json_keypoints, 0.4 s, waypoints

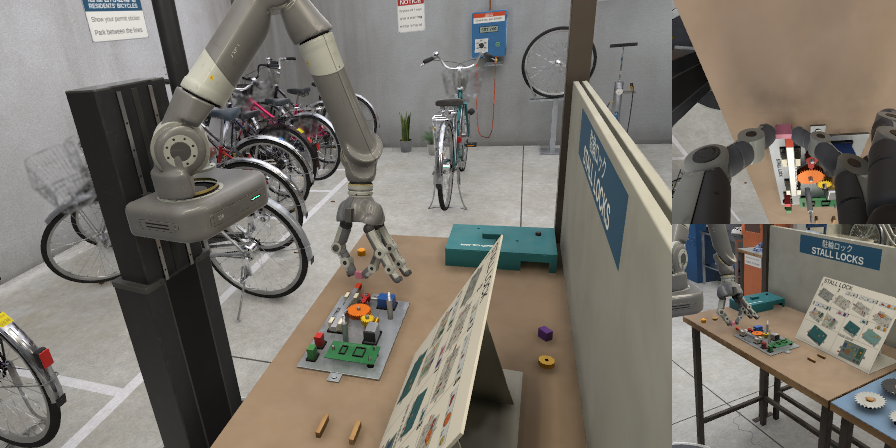R 389 160 54, 1 -25 -97, 100 1 1, 16, tips 0 -21 176, 30 108 170, 0 18 178, -30 108 170. Base. Camera 874 -759 599, -47 80 -38, 88 47 -10
{"arm": {"points": [387.8, 189.8, 170.4, 371.1, 159.9, 53.9, 407.3, 160.3, 54.3], "thumb": [0.0, -21.4, 176.0], "index": [30.3, 108.3, 170.0], "middle": [0.0, 18.1, 178.5], "ring": [-30.3, 108.3, 170.0]}, "base": [0.0, 0.0, 0.000]}

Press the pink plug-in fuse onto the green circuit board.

{"arm": {"points": [447.2, 125.7, 216.1, 425.9, 92.3, 102.2, 445.3, 83.1, 103.4], "thumb": [0.0, -17.3, 175.0], "index": [30.3, 113.9, 165.6], "middle": [0.0, 11.5, 176.1], "ring": [-30.3, 113.9, 165.6]}}
